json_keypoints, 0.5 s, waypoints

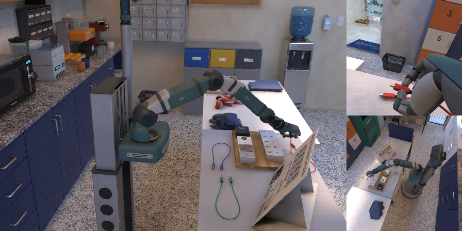R 768 331 64, 18 49 -86, 98 -14 13, 1, tips 18 34 106, 19 56 108, 7 44 64. Base. Camera 380 -1381 855, -13 92 -38, 99 14 1
{"arm": {"points": [746.9, 272.9, 167.0, 758.2, 332.7, 63.1, 778.6, 329.9, 65.7], "thumb": [17.9, 34.0, 106.5], "index": [18.5, 55.8, 108.0], "middle": [6.6, 43.8, 63.5]}, "base": [0.0, 0.0, 0.000]}

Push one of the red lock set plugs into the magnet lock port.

{"arm": {"points": [724.4, 273.0, 255.8, 741.7, 307.4, 141.6, 761.2, 309.9, 147.2], "thumb": [18.7, 43.7, 101.3], "index": [20.3, 46.4, 102.8], "middle": [6.6, 44.7, 62.9]}}
